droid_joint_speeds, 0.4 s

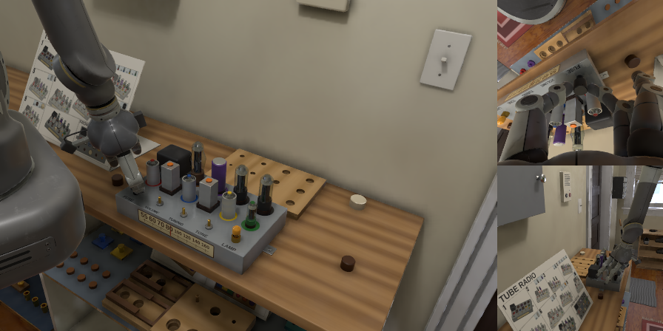R joints -67 39 -20 135 7 -2 -30, 370 262 90, 26 -1 -96, 23 97 5, 25, tips 0 -25 175, 30 98 175, 0 23 178, -30 107 171. Torso joints 885. Base. Camera 53 -463 610, 57 63 -52, 77 -63 7

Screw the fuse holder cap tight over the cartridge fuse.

[0.77, -0.10, 0.46, 0.13, -1.12, -0.41, -0.81, 0.83, 0.000, 0.000, 0.000, 0.000, 0.000, 0.000, 0.000, 0.000, 0.000, 0.000, 0.000, 0.000, 0.000, 0.000, 0.000, 0.000]
